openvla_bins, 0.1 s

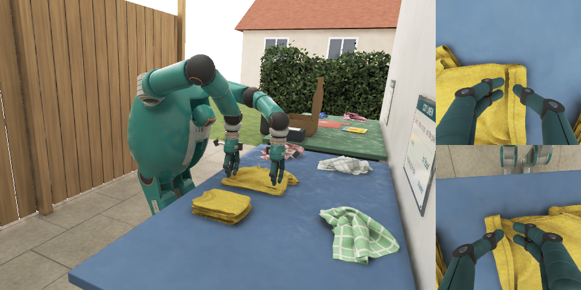R 52 113 1224, -3 97 25, 45 -21 87, 14, tips 0 -16 145, 12 16 146, -12 15 146. L 225 138 1151, -1 97 26, -46 23 -86, 14, tips 0 16 145, 12 -15 146, -12 -16 146. Base. Camera 1290, 4 -97 -26

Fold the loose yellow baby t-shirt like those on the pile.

128 128 128 128 128 128 36 128 128 128 128 128 128 128 128 128 128 128 128 128 128 128 37 128 128 128 128 128 128 128 128 128 128 128 128
